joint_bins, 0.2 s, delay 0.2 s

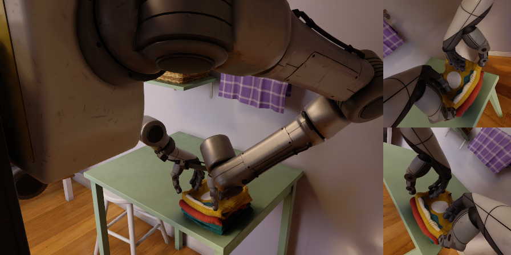R joints 68 34 -123 111 0 -58 118, 480 -30 119, 0 0 -100, 91 41 0, 38, tips 14 23 134, 25 78 135, 7 78 135, -12 78 131. L joints 0 11 -15 109 -164 69 172, 482 82 118, 0 -1 -100, -90 44 0, 38, tips 14 -24 134, 25 -78 135, 6 -78 135, -11 -78 131. Torso joints 906. Base. Camera -195 -474 662, 73 58 -36, 62 -78 0

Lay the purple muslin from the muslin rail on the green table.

139 135 129 140 135 127 126 94 128 128 128 128 128 128 128 128 128 128 128 128 133 125 134 137 129 144 127 94 128 128 128 128 128 128 128 128 128 128 128 128 127 128 128 128
